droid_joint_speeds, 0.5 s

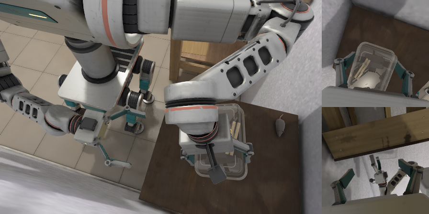R joints 54 -7 -73 92 -117 24 -45, 388 367 530, -5 100 0, -100 -5 0, 144. L joints -49 76 81 138 122 -138 -84, 387 595 559, 7 42 -91, 25 -89 -39, 126. Torso joints 126. Camera 507 482 1064, -41 -14 -90, -28 96 -2

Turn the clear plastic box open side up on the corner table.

[0.00, 0.00, 0.00, 0.00, 0.00, 0.00, 0.00, 0.00, -0.03, 0.16, 0.03, -0.20, 0.19, 0.11, 0.55, 0.17, 0.000]
